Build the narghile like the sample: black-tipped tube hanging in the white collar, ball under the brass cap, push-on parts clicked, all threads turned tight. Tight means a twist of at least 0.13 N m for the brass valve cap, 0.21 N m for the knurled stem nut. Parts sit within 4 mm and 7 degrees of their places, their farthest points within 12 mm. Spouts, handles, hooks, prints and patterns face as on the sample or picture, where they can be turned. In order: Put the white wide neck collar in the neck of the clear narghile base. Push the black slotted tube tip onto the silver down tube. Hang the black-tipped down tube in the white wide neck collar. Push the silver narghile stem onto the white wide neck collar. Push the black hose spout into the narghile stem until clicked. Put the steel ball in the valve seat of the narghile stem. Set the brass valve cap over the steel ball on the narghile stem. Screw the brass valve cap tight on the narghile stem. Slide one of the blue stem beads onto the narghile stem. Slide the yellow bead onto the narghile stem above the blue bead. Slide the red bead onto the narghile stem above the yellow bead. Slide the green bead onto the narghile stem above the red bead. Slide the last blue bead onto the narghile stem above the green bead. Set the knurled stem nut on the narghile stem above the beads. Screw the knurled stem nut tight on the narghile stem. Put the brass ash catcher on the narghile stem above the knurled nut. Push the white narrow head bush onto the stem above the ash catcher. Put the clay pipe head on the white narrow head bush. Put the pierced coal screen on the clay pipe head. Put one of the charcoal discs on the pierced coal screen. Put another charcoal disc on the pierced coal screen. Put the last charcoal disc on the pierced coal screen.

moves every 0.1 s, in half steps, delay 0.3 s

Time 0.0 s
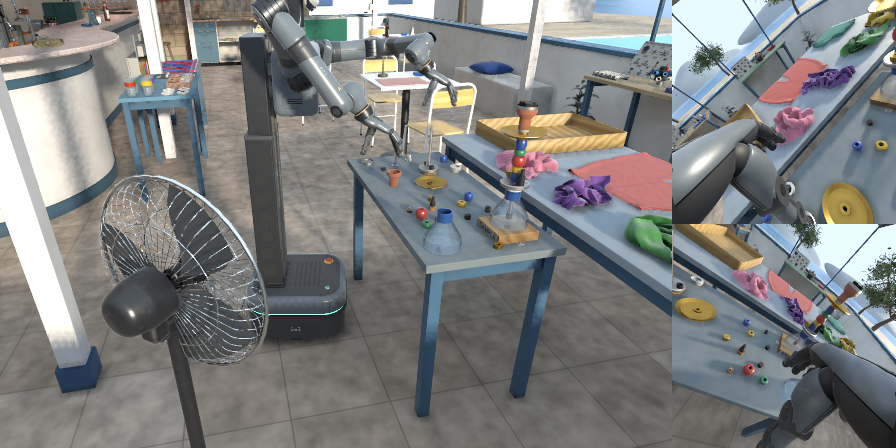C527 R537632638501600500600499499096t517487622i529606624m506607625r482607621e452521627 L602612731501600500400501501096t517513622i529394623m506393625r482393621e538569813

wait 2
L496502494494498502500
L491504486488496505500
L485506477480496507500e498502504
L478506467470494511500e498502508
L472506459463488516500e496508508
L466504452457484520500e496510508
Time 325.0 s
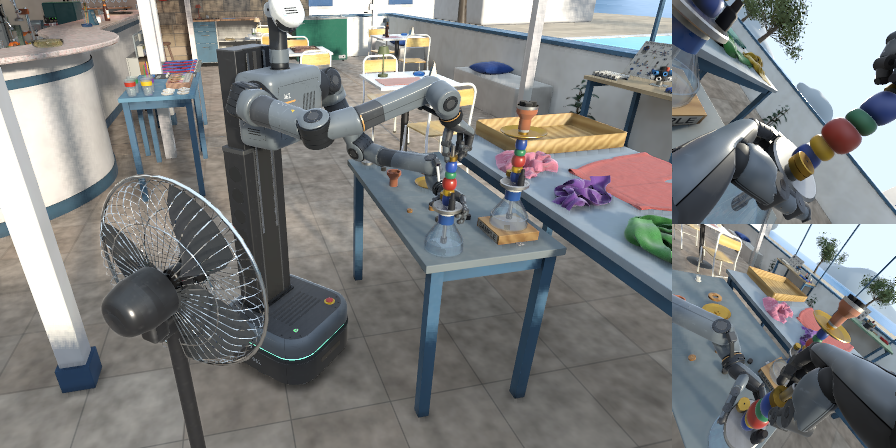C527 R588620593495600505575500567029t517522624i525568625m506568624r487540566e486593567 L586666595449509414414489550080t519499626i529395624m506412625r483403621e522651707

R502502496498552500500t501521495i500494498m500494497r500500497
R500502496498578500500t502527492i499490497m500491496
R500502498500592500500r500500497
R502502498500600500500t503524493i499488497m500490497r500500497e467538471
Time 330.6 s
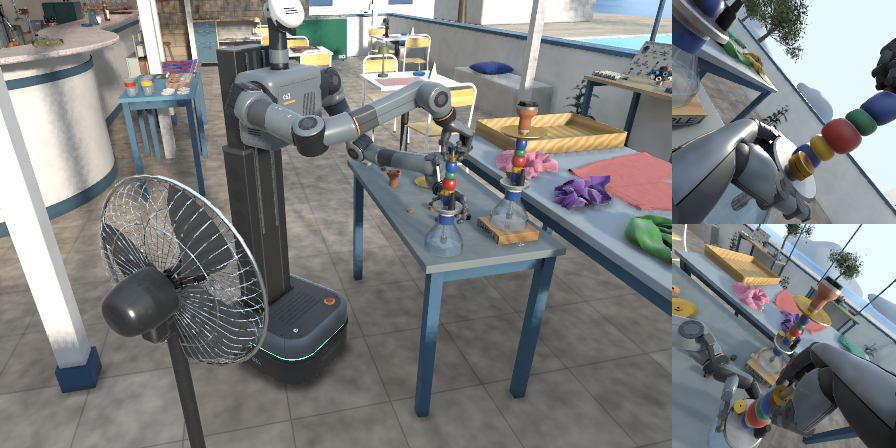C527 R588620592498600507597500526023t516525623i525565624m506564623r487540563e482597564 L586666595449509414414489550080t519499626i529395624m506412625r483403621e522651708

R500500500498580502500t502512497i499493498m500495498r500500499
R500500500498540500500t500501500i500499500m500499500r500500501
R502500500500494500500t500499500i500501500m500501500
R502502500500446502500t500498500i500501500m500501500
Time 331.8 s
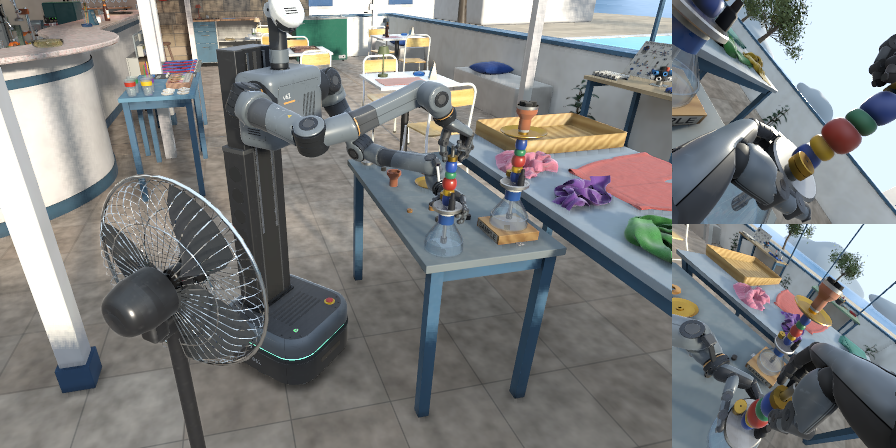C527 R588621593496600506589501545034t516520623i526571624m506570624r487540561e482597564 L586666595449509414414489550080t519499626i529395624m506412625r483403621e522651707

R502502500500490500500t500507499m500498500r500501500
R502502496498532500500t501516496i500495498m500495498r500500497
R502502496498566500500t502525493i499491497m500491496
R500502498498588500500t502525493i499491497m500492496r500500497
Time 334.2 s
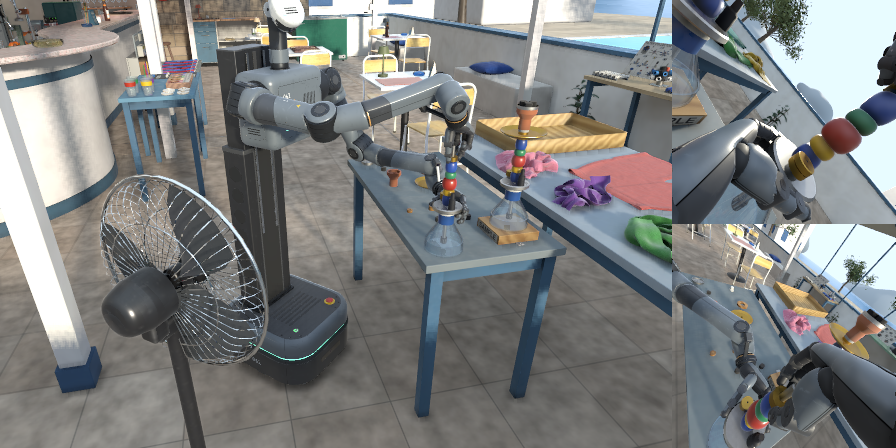C527 R588620593494600504560500580029t517522624i525568624m506567624r487540567e491590573 L586666595449509414414489550080t519499626i529395624m506412625r483403621e522651707

R498504496500590500500t501515497i500496498m500496498r500500498
R498502498498602500500t502523494i499492497m500491496r500500497e458544464
R500502500498608500500t503524494i499489497m500489495
R500502500500610500500i499488497m500488495r500500497
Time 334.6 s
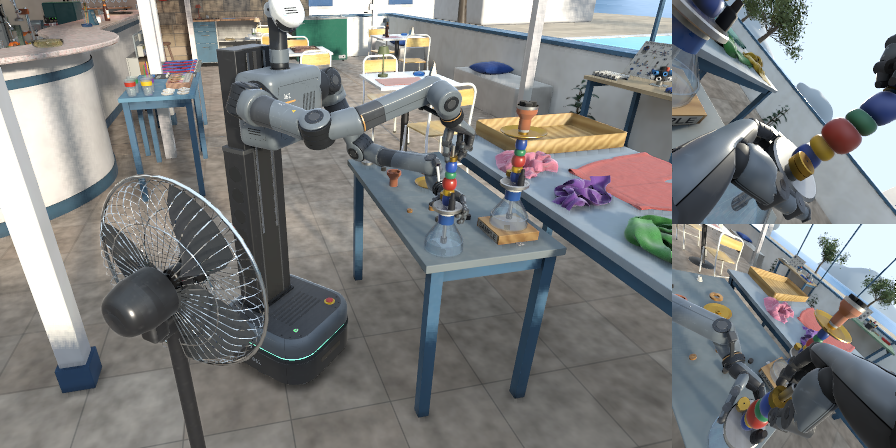C527 R588620593496600506584501554026t516522623i525566624m506564625r487540567e486593568 L586666595449509414414489550080t519499626i529395624m506412625r483403621e522651707

R500500500500606500500r500500497
R500500500498598500500t503518495i499490497m500490496
R500500500498564500500t501508499i500496499m500496499r500500501
Rt500499500i500501500m500501500
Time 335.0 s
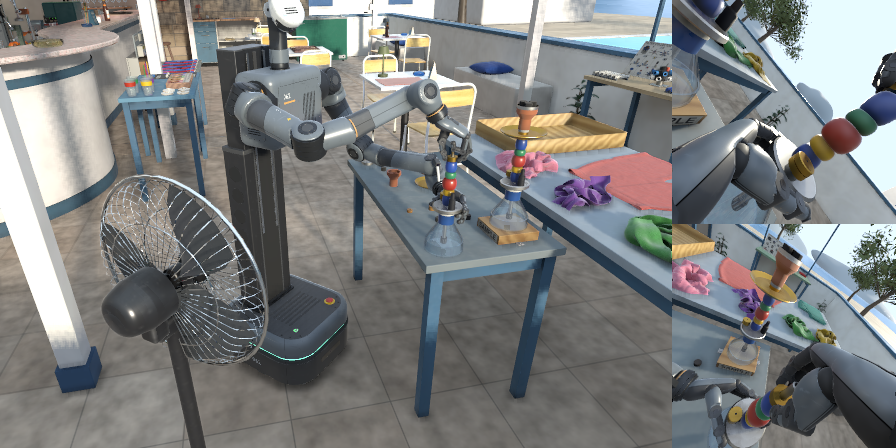C527 R587621592501600507597500477023t516525623i525566624m506564624r487541563e481600563 L586666595449509414414489550080t519499626i529395624m506412625r483403621e522651707

Rt500499500
Rt500498500i500502500m500502500
Rt500498500i500502500m500502500
Rt500496500i500504500m500505500
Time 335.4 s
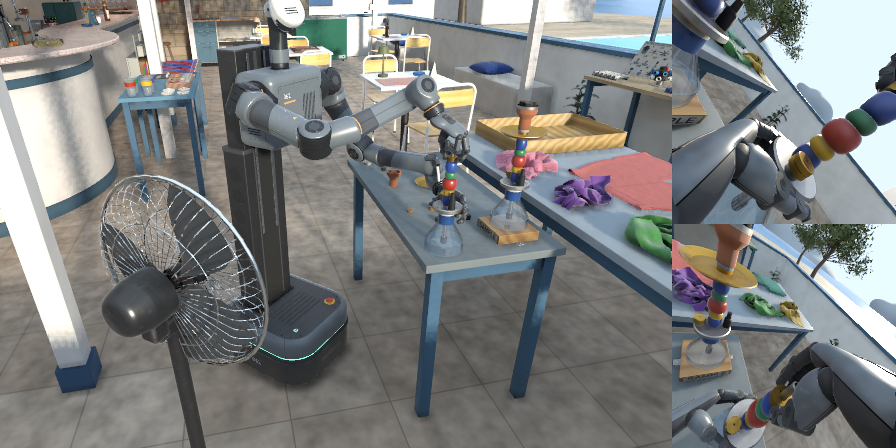C527 R587620592505600506582500443026t516524624i525567624m506566625r487540563e485601568 L586666595449509414414489550080t519499626i529395624m506412625r483403621e522651707

Rt501497500i500504500m500507500r500500502
Rt501499500m500505500
R502502500500498500500r500500502
R502502500500472500500i500501500
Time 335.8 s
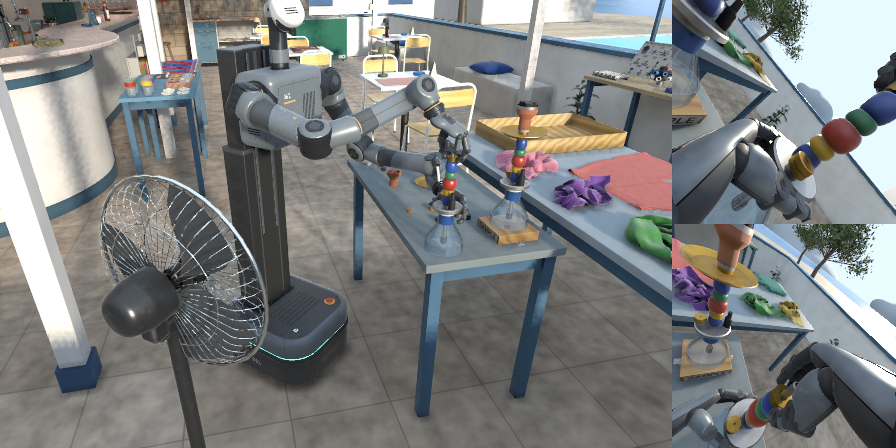C527 R587620592504600506582500443032t516521624i526570625m506569625r487541564e485600568 L586666595449509414414489550080t519499626i529395624m506412625r483403621e522651707

R502502498500438500500r500500501
R504502496502414500500
R504500500502402500500
R504500500502398500500
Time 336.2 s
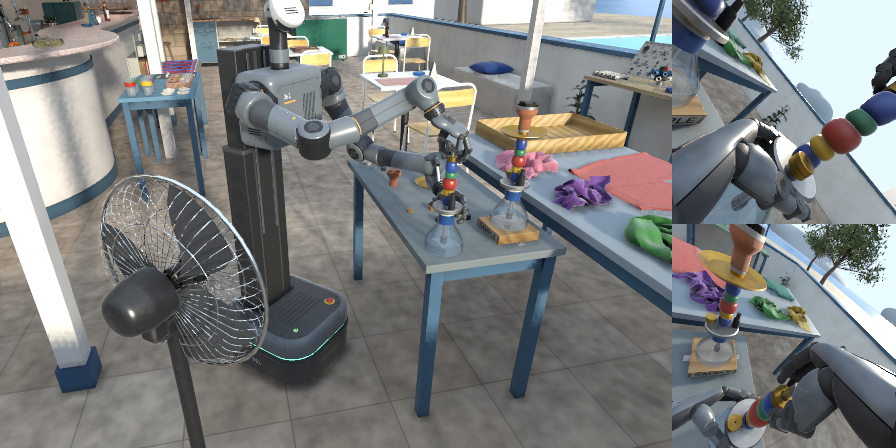C527 R588621593503600506590500456036t517521623i526573625m506573625r487541566e484601567 L586666595449509414414489550080t519499626i529395624m506412625r483403621e522651707

R504498500502398500500t500502500i500499500m500498500
R504498502502404498500t500505500i500495500m500494500
R502500502502412498500
R502500502502442500500t500499500i500495500m500494500
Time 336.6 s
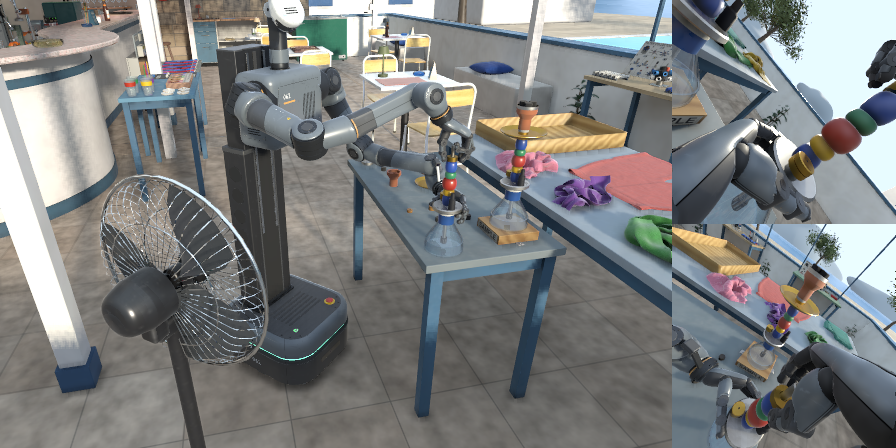C527 R588621592497600506596501527036t517521623i526573625m506573625r487541566e481599564 L586666595449509414414489550080t519499626i529395624m506412625r483403621e522651707

R502500502502480500500t500499500i500495500m500495500
R502500498500526500500i500495500
R502502494498564500500t500507499i500499500m500498499
R500502496498588500500t501515497i500497499m500496498r500500498
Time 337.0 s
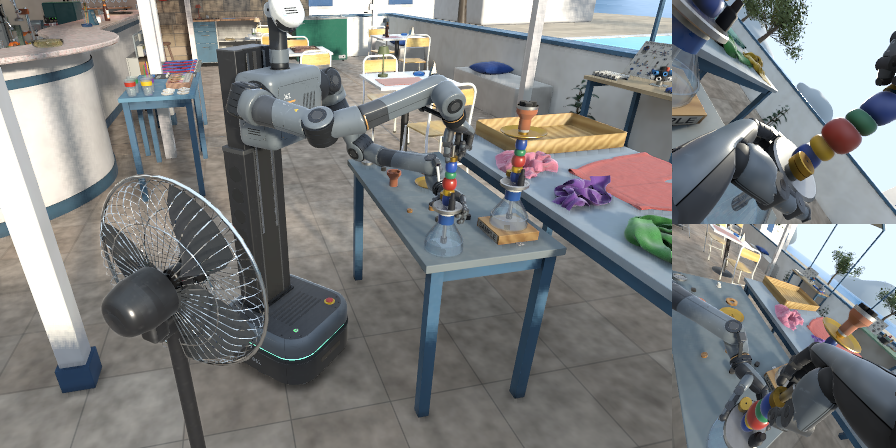C527 R588620593495600505570500572030t517521624i525568625m506567625r487541566e489593571 L586666595449509414414489550080t519499626i529395624m506412625r483403621e522651707

R498502496498598500500t502523494i499493497m500492496r500500497
R500502498500600500500t502523493i499490496m500490495
R500502500500600500500t502523494i499488496m500488495r500500497
R500500500500598500500r500500497e517498517
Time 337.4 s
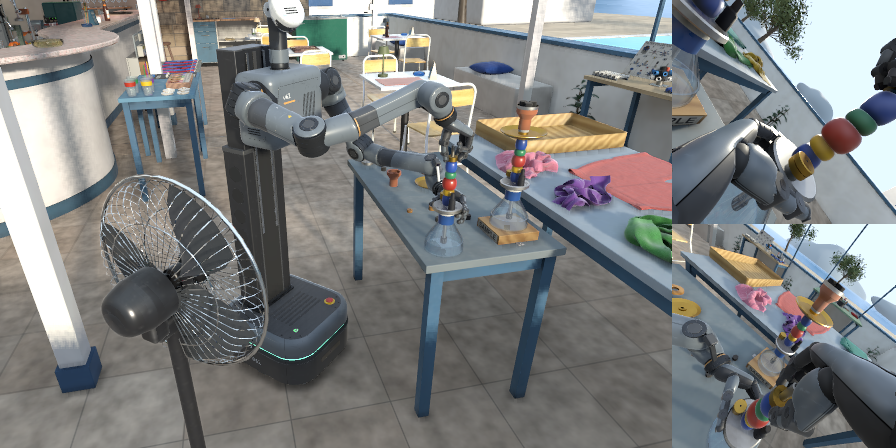C527 R588620592498600506596500529025t517524623i525566625m506564624r487541565e483597565 L586666595449509414414489550080t519499626i529395624m506412625r483403621e522651707

R500500500500590500500t502519495i499490497m500490496
R500500500500558500500t501508498i500496499m500496498r500500501
Rt500499500i500501500m500500499
R502500500500474502500i500501500m500501500
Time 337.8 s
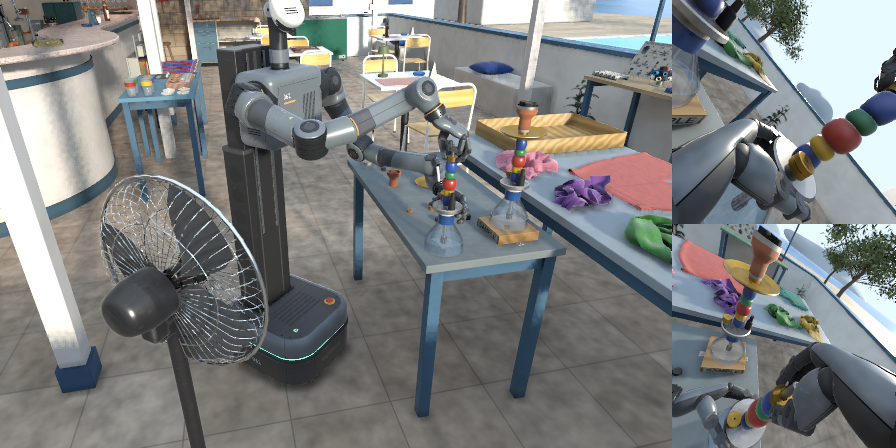C527 R587621592503600506590500457023t516525623i525565624m506564624r487541562e482600564 L586666595449509414414489550080t519499626i529395624m506412625r483403621e522651707

R504500500500436502500t501498500i500502500m500501500
R502502500500414500500t500498500i500502500m500502500
R502502500502402500500t500497500i500504500m500503500
R504500498502398500500t500497500m500503500
